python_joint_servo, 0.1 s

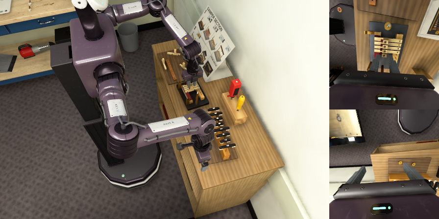R joints 5 108 -19 107 -72 14 106, 362 -497 212, 0 0 -100, 0 100 0, 110. L joints 95 2 -118 76 -64 11 79, 497 -20 108, 0 0 -100, 100 7 0, 25. Torso joints 839. Base. Camera 149 -869 1229, 11 54 -83, 96 -26 -4
right.servo_j([0.081, 1.893, -0.323, 1.873, -1.249, 0.236, 1.847])
right.gripper.move(0.110)
left.servo_j([1.665, 0.032, -2.051, 1.327, -1.125, 0.197, 1.385])
left.gripper.move(0.025)
torso.move(0.839)
base.move(0.000, 0.000, 0.000)

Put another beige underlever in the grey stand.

right.servo_j([0.083, 1.893, -0.325, 1.874, -1.248, 0.236, 1.848])
left.servo_j([1.742, 0.082, -2.000, 1.393, -1.190, 0.234, 1.388])
left.gripper.move(0.030)
